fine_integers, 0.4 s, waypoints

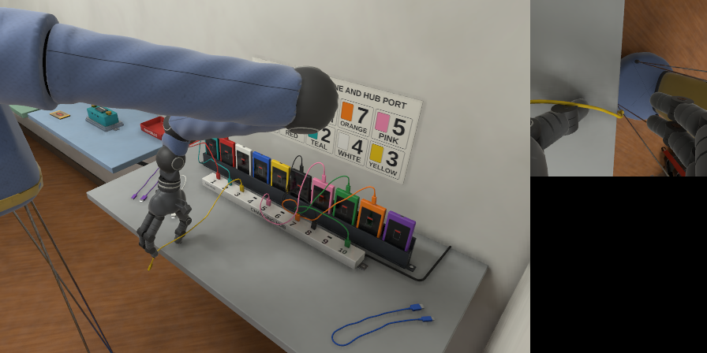R 412 -140 883, -23 -3 -97, -97 -10 23, 71, tips 0 -47 177, 15 47 178, -15 47 178. Base. Camera 39 -950 1661, 58 61 -54, 73 -69 1
41154,-13979,88284,21955,-19815,-2261,7113,0,-4686,17655,1517,4686,17825,-1517,4668,17823,0,0,0

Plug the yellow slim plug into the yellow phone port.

42086,-18858,88100,21806,-19778,-2296,7465,0,-5085,17749,1517,4682,17831,-1517,4662,17829,-4,-2,-1
